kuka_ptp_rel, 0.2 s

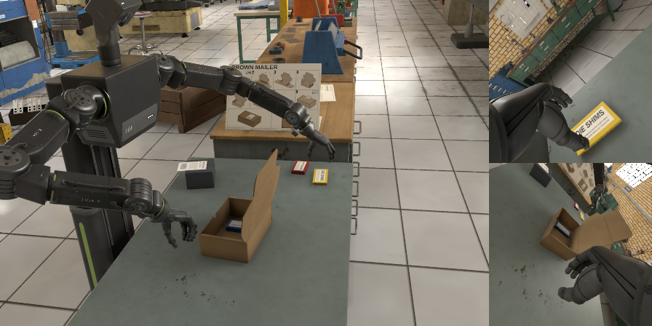R joints 51 83 -76 119 97 -38 -55, 400 -274 172, 16 -5 -99, 25 97 0, 25, tips 12 20 105, 18 58 105, 3 58 105, -11 58 102, -23 60 92. L joints 53 61 -76 63 71 -30 18, 577 491 89, -1 0 -100, -99 -15 1, 64, tips 12 0 105, 17 -77 105, 3 -77 105, -10 -78 103, -23 -79 90. Torso joints 829. Base. Camera 1020 -1177 900, -38 82 -43, 92 39 -6

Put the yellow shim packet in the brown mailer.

L: PTP_REL {A1 -0.02, A2 -0.28, A3 0.04, A4 -0.40, A5 -0.06, A6 -0.03, A7 0.15}
L: GRIP(64.5)
